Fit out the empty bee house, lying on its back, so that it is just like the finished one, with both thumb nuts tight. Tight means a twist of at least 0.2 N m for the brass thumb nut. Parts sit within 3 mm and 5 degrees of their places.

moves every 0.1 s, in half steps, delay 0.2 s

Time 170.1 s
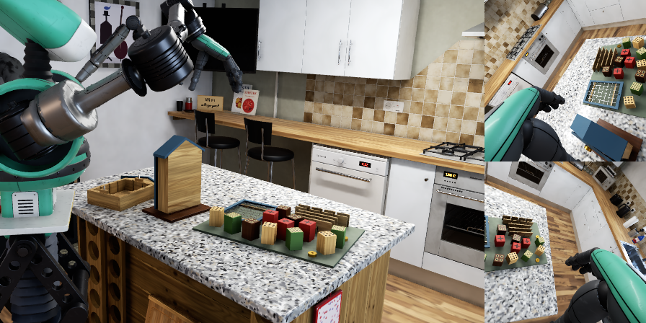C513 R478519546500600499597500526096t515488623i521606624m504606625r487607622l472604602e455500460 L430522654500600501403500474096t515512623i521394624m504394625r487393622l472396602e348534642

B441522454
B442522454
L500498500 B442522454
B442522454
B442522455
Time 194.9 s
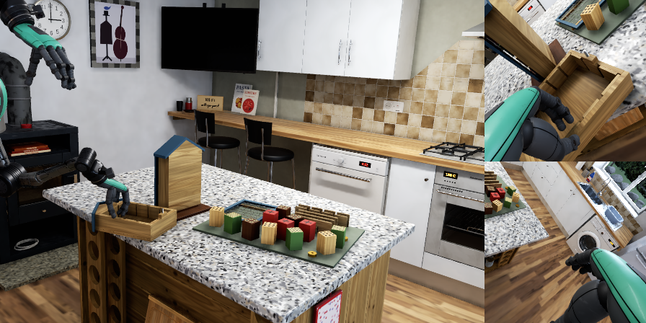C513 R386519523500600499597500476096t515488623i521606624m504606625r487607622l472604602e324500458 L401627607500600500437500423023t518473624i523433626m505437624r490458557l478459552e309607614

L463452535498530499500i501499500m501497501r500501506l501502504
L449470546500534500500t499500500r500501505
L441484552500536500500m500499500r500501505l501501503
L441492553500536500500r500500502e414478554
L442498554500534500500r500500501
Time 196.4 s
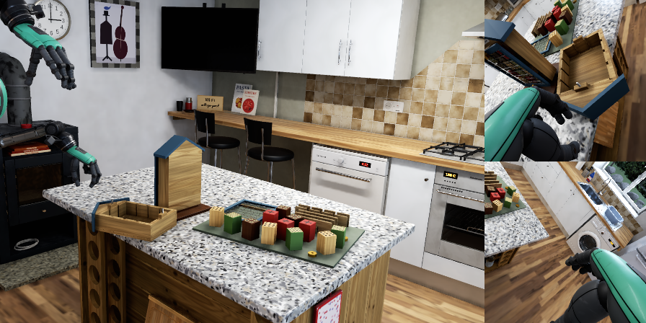C513 R386519523500600500597500476096t515488623i521606624m504606625r487607622l472604602e324500458 L359616645500600500400500504034t515478624i524428626m506429625r490460566l479461560e254584635

L443500548500536500500e477478498
L452502543500530500500
L461502534500524500500
L480502519500514500500
L493502505
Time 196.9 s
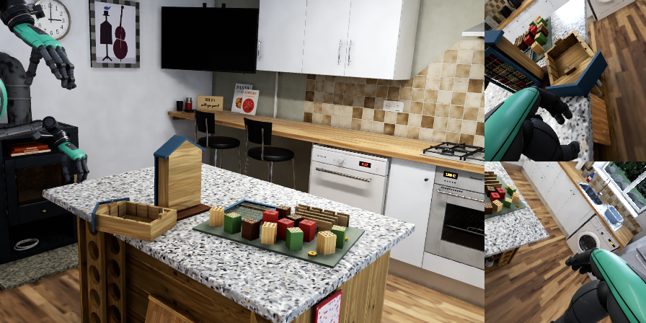C513 R386519523500600499597500476096t515488623i521606624m504606625r487607622l472604602e324500458 L346616657501600500405501533034t515478624i524428626m506429625r490460566l479461560e249580634

hold
hold
hold
hold
hold
L501500498
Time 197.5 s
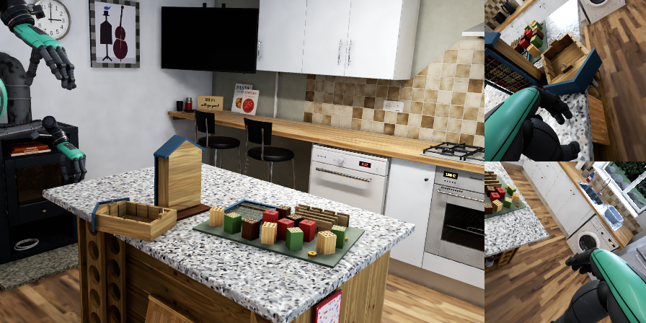C513 R386519523500600499597500476096t515488623i521606624m504606625r487607622l472604602e324500458 L345617658500600500406500535034t515478624i524428626m506429625r490460566l479461560e249580634

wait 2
L500500500
hold
B501500500
B504499500
B509498500
B514497500
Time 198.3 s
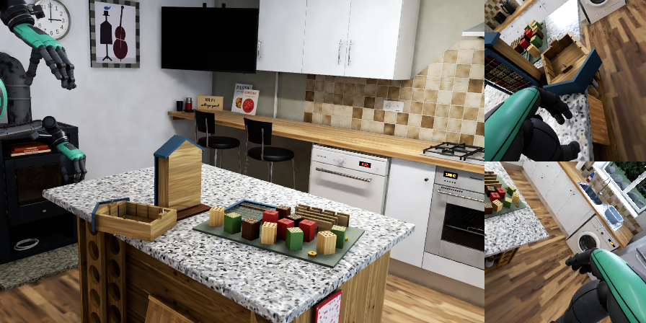C513 R386518523500600499597500476096t515488623i521606624m504606625r487607622l472604602e324500458 L345617658501600500406500535034t515478624i524428626m506429625r490460566l479461560e249580634

B518497500
B523496500
B527495500
B531494501
B534493501
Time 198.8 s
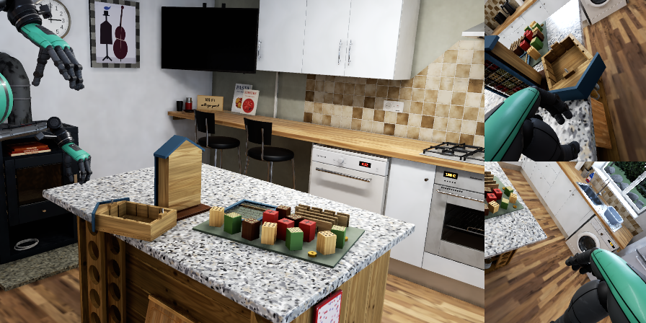C513 R394518519500600499597500476096t515488623i521606624m504606625r487607622l472604602e334500453 L354617654501600500406501535034t515478624i524428626m506429625r490460566l479461560e259580629

B537492500
B540492500
B543492500
B545491501
B547491501
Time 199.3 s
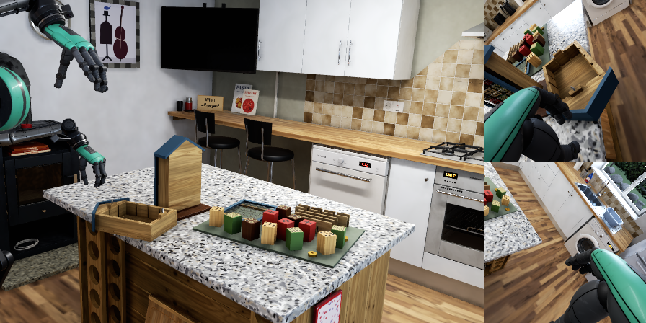C513 R412518510500600499597500476096t515488623i521606624m504606625r487607622l472604602e353500444 L371617646501600500406501534034t515478624i524428626m506429625r490460566l479461560e277580621

B548491500
B548491500
B548490500
B548490501
B548491501
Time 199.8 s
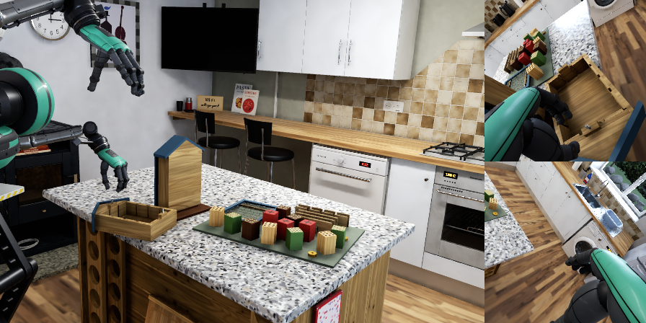C513 R436519500500600499597500476096t515488623i521606624m504606625r487607622l472604602e376500434 L395617635500600500406500534034t515478624i524428626m506429625r490460566l479461560e301580610

B547491501
B545491500
B542492500
B540493500
B537493500
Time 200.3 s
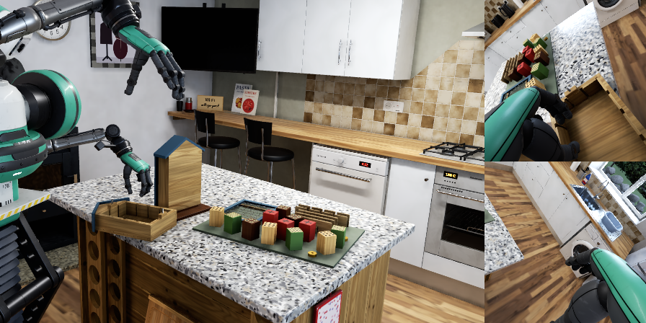C513 R459519489499600499597500476096t515488623i521606624m504606625r487607622l472604602e399500423 L418617624500600500406500534034t515478624i524428626m506429625r490460566l479461560e323580599

B534493500
B530494500
B526495500
B522496501
B518496501
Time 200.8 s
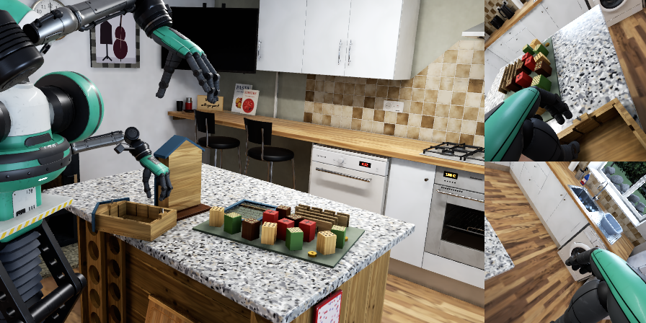C513 R476519482499600500597500476096t515488623i521606624m504606625r487607622l472604602e415500416 L435617617500600500406500534034t515478624i524428626m506429625r490460566l479461560e339580592

B513497500
B508498500
hold
hold
hold
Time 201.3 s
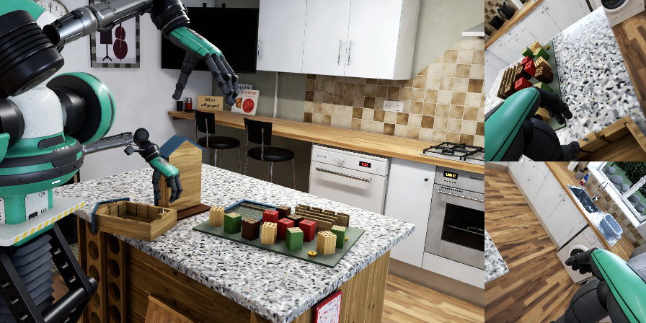C513 R483519478499600500597501477096t515488623i521606624m504606625r487607622l472604602e421500413 L441617613500600500406500534034t515478624i524428626m506429625r490460566l479461560e345580589

L487518500500502500500
L480538499500506500500
L486554497
L495560497
L498556499
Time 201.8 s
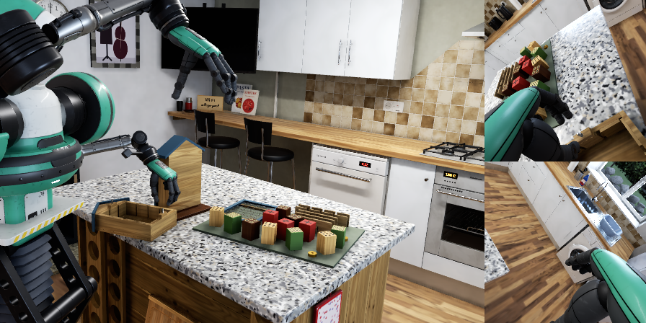C513 R483519479500600499597500477096t515488623i521606624m504606625r487607622l472604602e421500413 L438622614500600500407500536034t515478624i524428626m506429625r490460566l479461560e343580586

L499546502
L500534500
L500524500
L501512498
hold
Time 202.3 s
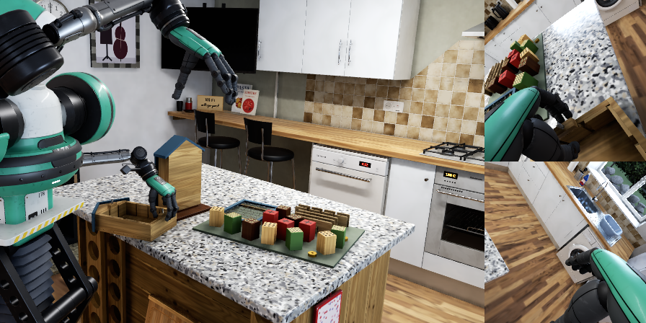C513 R483519479500600499597500477096t515488623i521606624m504606625r487607622l472604602e421500413 L438635614500600500407500536034t515478624i524428626m506429625r490460566l479461560e344583584

hold
hold
Lt500498500i500504500m500503500
Lt500496500i500506500m500505500
Li500506500m500505500
Lt499496500i500506500m500505500
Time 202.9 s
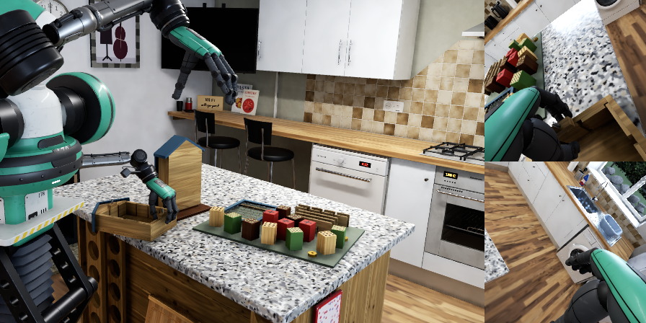C513 R483519479500600499597500477096t515488623i521606624m504606625r487607622l472604602e421500413 L438635614500600500407500536031t516477624i524431626m506430625r490460566l479461560e344583584

Lt499497500i500506500m500505500
Lt500496500i500506500m500505500
Lt500496500m500505500
Lt500496500i500501499m500501500
L497500501t500496500
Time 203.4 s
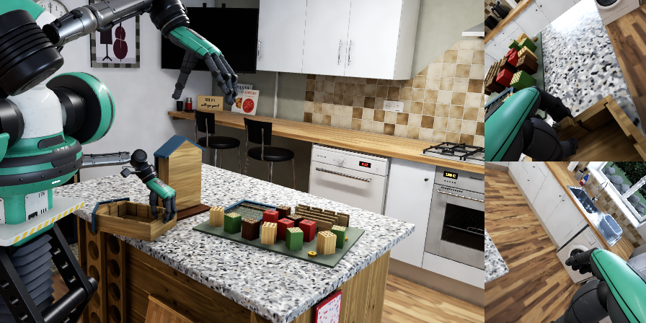C513 R483519479500600499597500477096t515488623i521606624m504606625r487607622l472604602e421500413 L438635613500600500407500536018t515471624i524438626m506438626r490460566l479461560e344583584

Lt500496500
Lt500496500
Lt500496500
Lt500496500i499501500
Lt499500500m500502499
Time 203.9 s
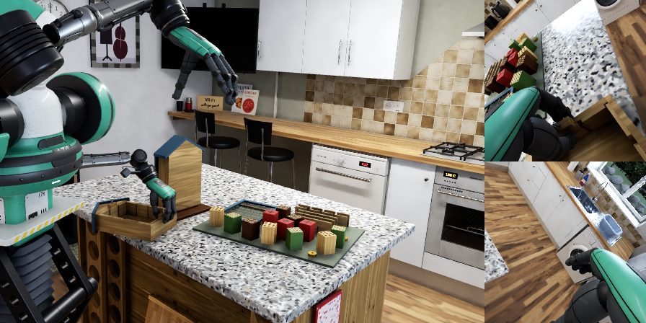C513 R483519479500600499597500477096t515488623i521606624m504606625r487607622l472604602e421500413 L438635614500600500407500536012t515465624i524438626m506437626r490460566l479461560e344583584

Lt501493497i499505498m500506497r500500499l500499499
Lt502484494i499510497m499510496r500500497l501500497
L503500499t502479491i498512496m499512495l501499497
L512498490500502500500r500500497
L521498479r500500497l501500498
L528498469500504500500i499509497m500509496l500500498
L535498461500504500500t503478491r500500497l500500498
L538498454500504500500
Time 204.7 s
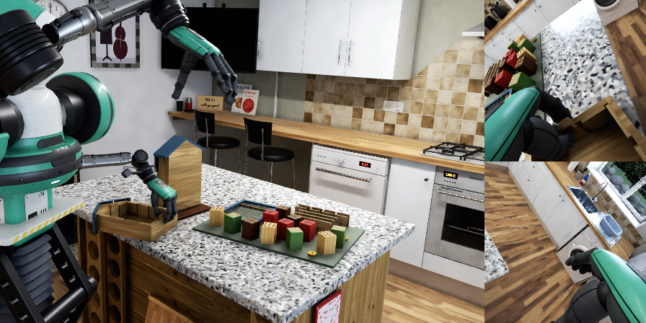C513 R482518479500600499597500477096t515488623i521606624m504606625r487607622l472604602e421500413 L440636611500600500407500537009t514464624i523440625m506440625r490460561l479461556e346584585

L542498447500506500500t503479492r500499497l500499498
L542498441500506500500
L545498435500506500500
L549498431501506498500t504478491i499508497r499499498l500499498
L557498428499508497500
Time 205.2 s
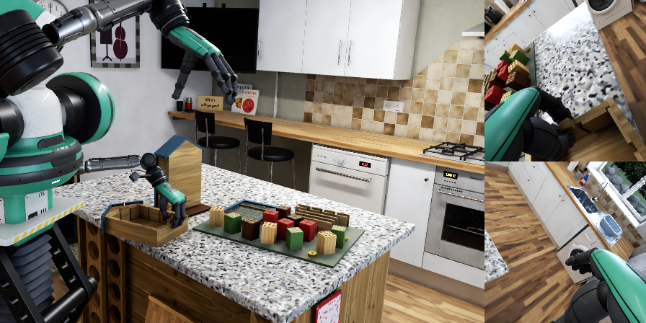C513 R483519479500600499597500477096t515488623i521606624m504606625r487607622l472604602e421500413 L450636598499600500409499542009t514464624i524441625m507440625r490459558l479460553e351588586

L566498428498508499500
L577498429500508500500i498507498r500498499
L585498435500508500500
L592498440500506500500e594536508
L595498446
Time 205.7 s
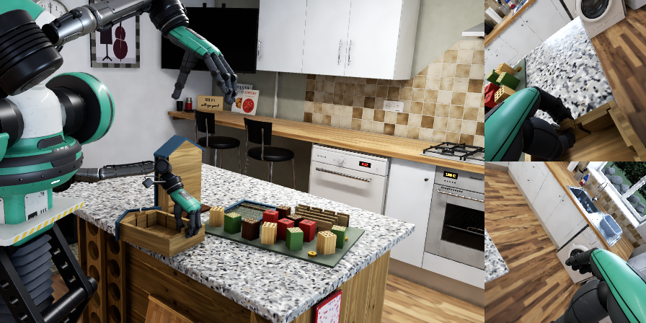C513 R482518479500600499597500477096t515488623i521606624m504606625r487607622l472604602e421500413 L467636580500600501412499548009t514464624i523441625m507440625r490457556l478459551e367595590

L598498450
L599498453
L600498455
L600496455
L598496454
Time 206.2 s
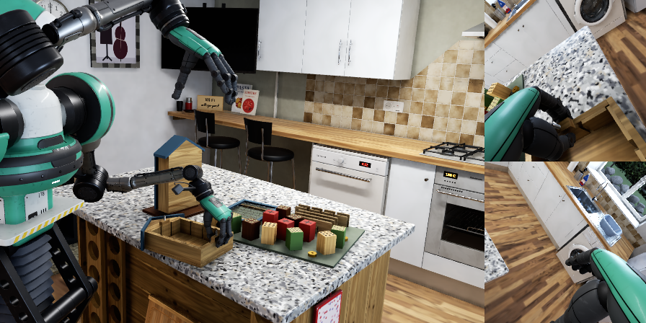C513 R483519479500600499597500477096t515488623i521606624m504606625r487607622l472604602e421500413 L492636567499600501413499550009t515464624i523440625m507440625r490457556l478459551e394601590

L596498453499502497500e594500463
L593496454
L589496454
L584496456
L577496457
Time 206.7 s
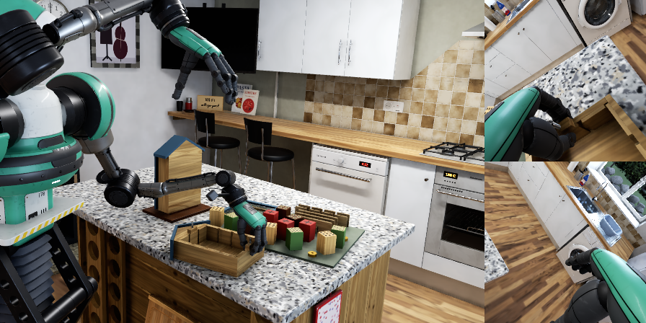C513 R483519479500600499597500477096t515488623i521606624m504606625r487607622l472604602e421500413 L517636555499600500414499550009t516464624i523440625m507440625r490457556l478459551e419600581

L569496460
L560496463
L554496466
L548496470
L544496475
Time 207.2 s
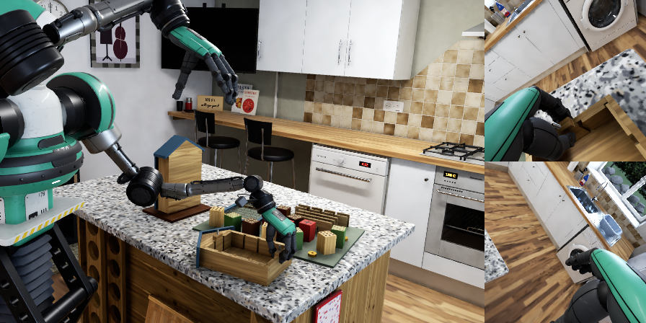C513 R483519479500600499597500477096t515488623i521606624m504606625r487607622l472604602e421500413 L536636545499600500414499550009t516464624i523440625m507440625r490457556l478459551e436594571

L537496478
L530496479
L517496488
hold
hold
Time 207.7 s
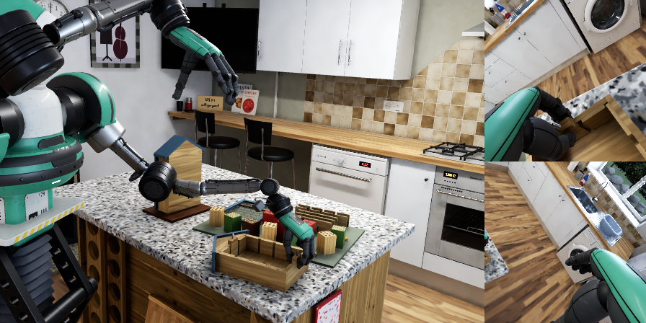C513 R483519479500600499597500477096t515488623i521606624m504606625r487607622l472604602e421500413 L546636539500600500414500550009t516464624i523440625m507440625r490457556l478459551e444588565

hold
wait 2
L497496501
Lt501479491i499510496
hold
hold
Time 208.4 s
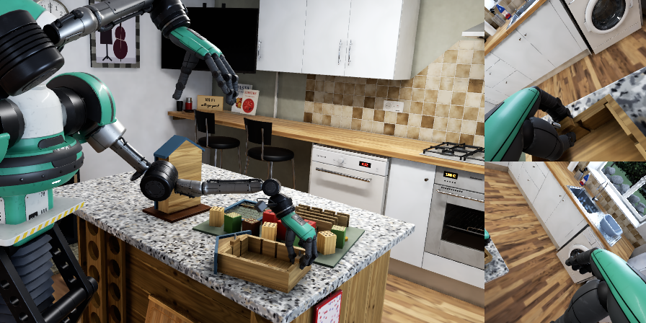C513 R483519479499600499597500477096t515488623i521606624m504606625r487607622l472604602e421500413 L546635538500600500413500550009t516463624i523439625m507440625r490457556l478459551e444589565

L499496502t501489496i499505498m499504498
L500494500t500501500i499500500m500501500
L500492500i500499500m500499500
L498488499t500501500i500499500m500499500
L497474501t500501500i500498500m500498500
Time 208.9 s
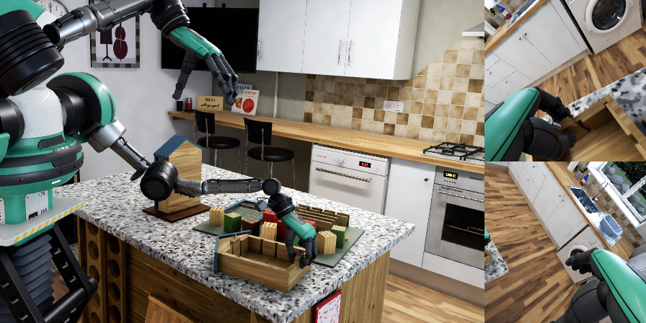C513 R483519479499600499597500477096t515488623i521606624m504606625r487607622l472604602e421500413 L546635539500600500413500550012t515465624i523438625m507438625r490457556l478459551e444588565

L497460501t500502500i500497500m500498500
L500456500t500508500i500493500m500493499r500502504l500500502
L500464500t500508500i500496500m500494500l500501503
L500478500m500497500r500502507l501502506
Lr500500504
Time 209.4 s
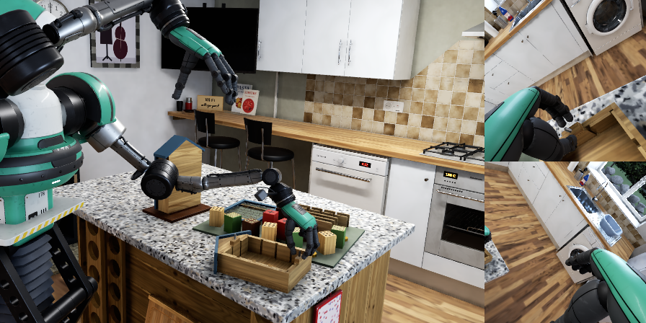C513 R483519479500600499597500477096t515488623i521606624m504606625r487607622l472604602e421500413 L546626539500600500413500550025t515471624i523432625m507432625r490459559l478459553e445588566

Lr500500504l500500503
Lt500501500l500500502
Lr500500502
hold
L500500500r500501501l501500501
Lr500501501
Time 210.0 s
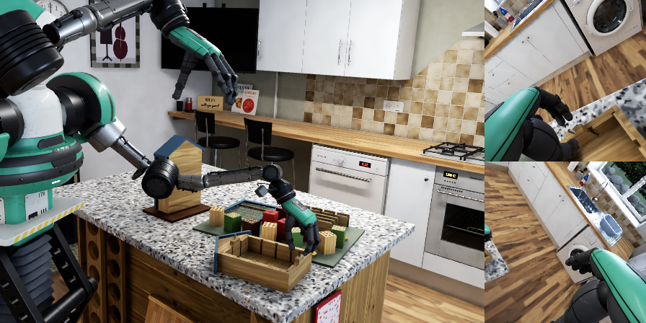C513 R483519479500600499597500477096t515488623i521606624m504606625r487607622l472604602e421500413 L546625539500600500413500550028t515474624i523432625m507432625r490459565l479461559e445587566

L501500498
hold
L500500500
hold
L499488506500496500500t500497500i500505500m500505500
L496466518498488499500
L490456539496478498500t500497501i500505500m500505500
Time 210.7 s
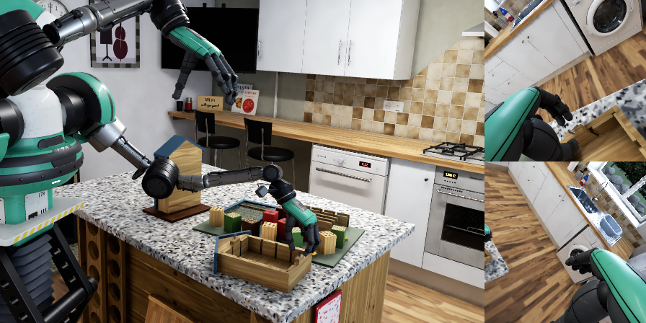C513 R483519479500600499597500477096t515488623i521606624m504606625r487607622l472604602e421500413 L546625539500600500413500549026t515474624i523433625m507433625r490460566l479461559e445587567

L481466566495470497500t500497501i500504500m500504500
L475484588495466497500t500496500
L475494597494464499500t500497499
L477498598494462499500t501491498i500505499m499505499r500500499l500500499e460522527
L475500597493462496500t500499500i501500500m499500500r500500501l500500501
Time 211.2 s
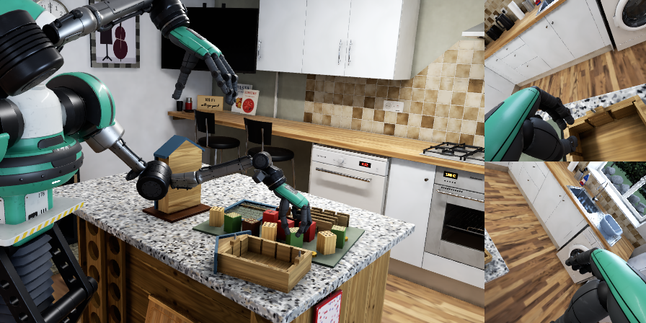C513 R483519479500600500597500477096t515488623i521606624m504606625r487607622l472604602e421500413 L542617557503600496403504524014t515468624i523439625m507439625r490460566l479461559e437592575

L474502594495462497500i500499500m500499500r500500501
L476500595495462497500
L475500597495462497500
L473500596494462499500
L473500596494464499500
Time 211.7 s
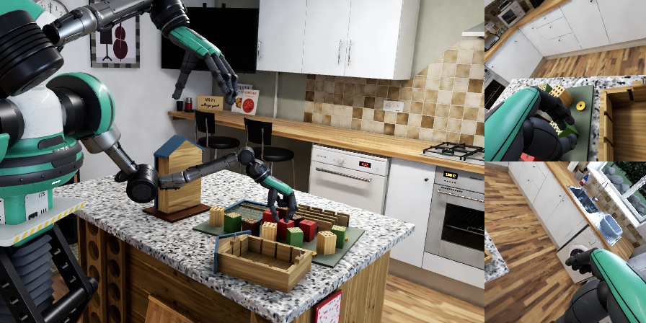C513 R483519479500600500597500477096t515488623i521606624m504606625r487607622l472604602e421500413 L535617582509599491401508489013t515467624i523440625m506439625r490460566l479461560e427596581

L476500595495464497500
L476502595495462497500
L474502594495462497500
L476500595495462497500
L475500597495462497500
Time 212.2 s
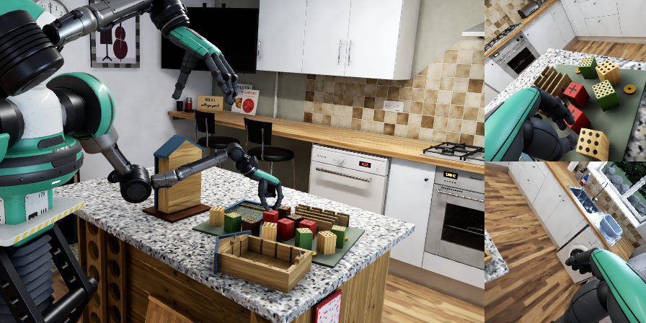C513 R483519479500600500597500477096t515488623i521606624m504606625r487607622l472604602e421500413 L529618607514598489411508456013t515467624i523440625m506439625r490460566l479461560e421598585

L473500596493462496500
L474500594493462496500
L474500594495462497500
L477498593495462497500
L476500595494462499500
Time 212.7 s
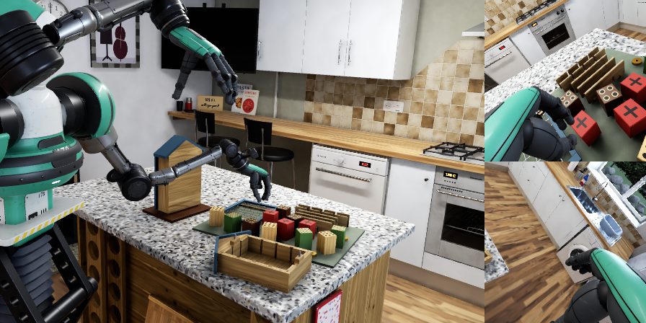C513 R483519479500600499597500477096t515488623i521606624m504606625r487607622l472604602e421500413 L522618633521597489432507427013t515467624i523440625m506439625r490460566l479461560e420597588

L474500594494462499500
L475500592495464497500
L475500592496464498500
L478500583496468498500
L482502565496474498500
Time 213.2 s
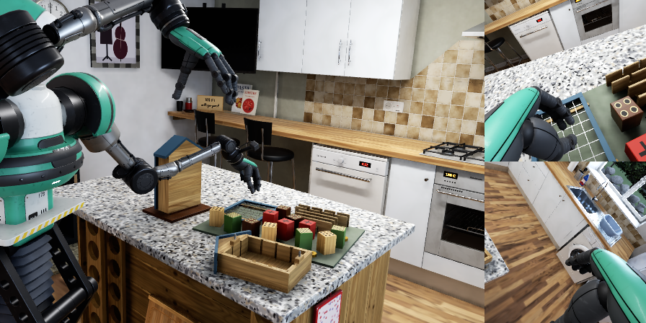C513 R483519479500600499597500477096t515488623i521606624m504606625r487607622l472604602e421500413 L516618658527596491460502408013t515467624i523440625m506439625r490460566l479461560e424592593

L489502541498482499500
L495500520
hold
hold
L499500497
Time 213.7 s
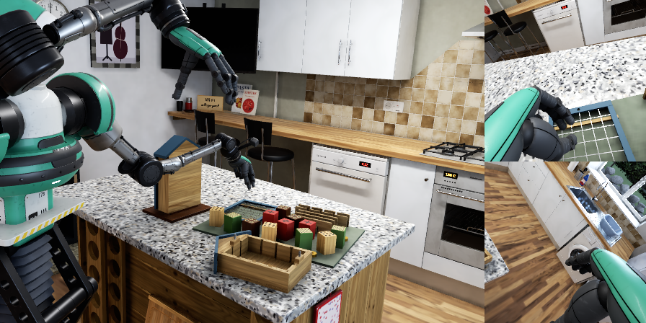C513 R483519479500600499597500477096t515488623i521606624m504606625r487607622l472604602e421500413 L513618668529595493473501404013t515467624i523440625m506439625r490460566l479461560e427588595

B502502498
B509508491
B517517481
B526525472
B532531466
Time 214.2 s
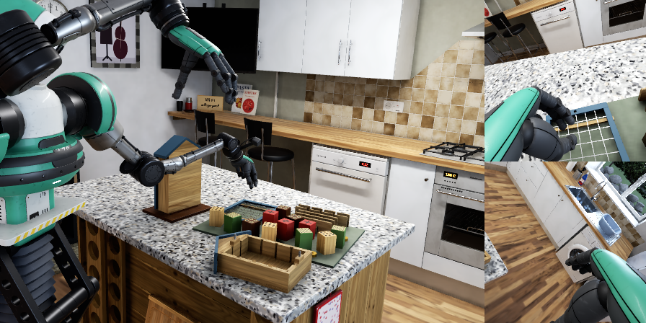C513 R484518477500600500597500474096t515488623i521606624m504606625r487607622l472604602e423500415 L520617666529595492470502405013t515467624i523440625m506439625r490460566l479461560e433588596

B537535461
B538536459
B537535460
B533531464
B527526470
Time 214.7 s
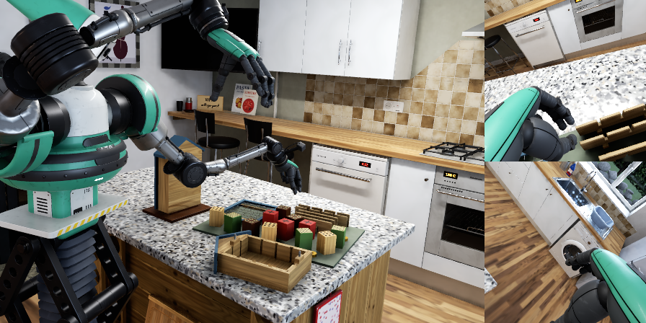C513 R506519476499600499592500461096t515488623i521606624m504606625r487607622l472604602e433500421 L566619658527596488457501410013t515467624i523440625m506439625r490460566l479461560e469588600

B519519478
B511511488
hold
hold
hold
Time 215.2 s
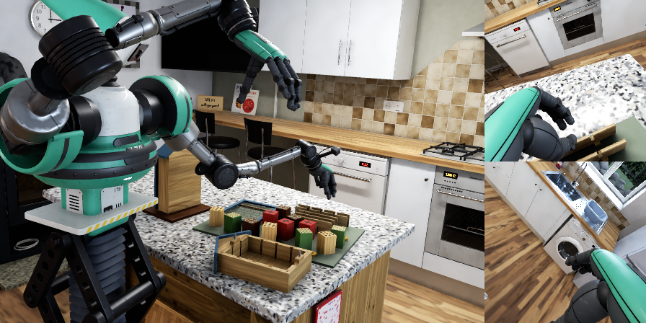C513 R515519474499600499589501455096t515488623i521606624m504606625r487607622l472604602e438500424 L588619651526596486451501413013t515467624i523440625m506439625r490460566l479461560e486588600

hold
hold
hold
L507524499
L508542497
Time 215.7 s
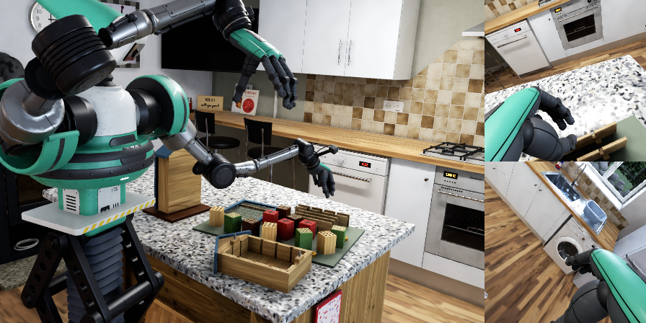C513 R514519473499600500589500455096t515488623i521606624m504606625r487607622l472604602e438500424 L587618650526595486451501413013t515467624i523440625m506439625r490460566l479461560e486588600

L509552495
L508552497500502500500
L505546498
L504538500
L502530501
